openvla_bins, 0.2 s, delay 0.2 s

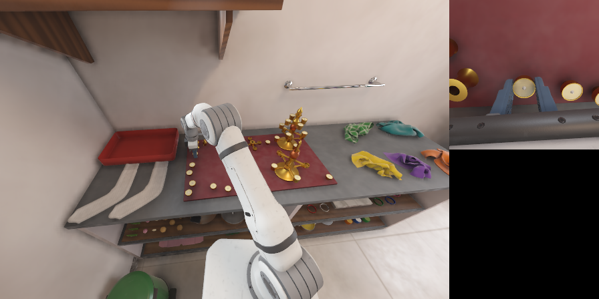R -174 25 892, 0 71 70, 16 69 -70, 30. Base. Camera 691, 0 -71 -70

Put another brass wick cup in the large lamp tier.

164 124 122 128 122 122 0 128 128 128
